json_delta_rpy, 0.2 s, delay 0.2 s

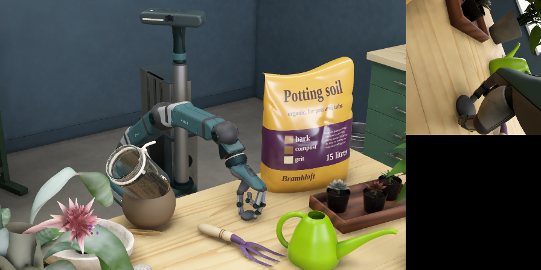R 50 734 919, 29 12 -95, -40 92 0, 17, tips 15 24 124, 15 68 125, 7 44 66. Camera 1002 1984 1826, -50 -78 -39, -84 54 0

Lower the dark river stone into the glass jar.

{"arm": {"position": {"x": -0.4, "y": -0.6, "z": 12.2}, "grip": 0.02}}
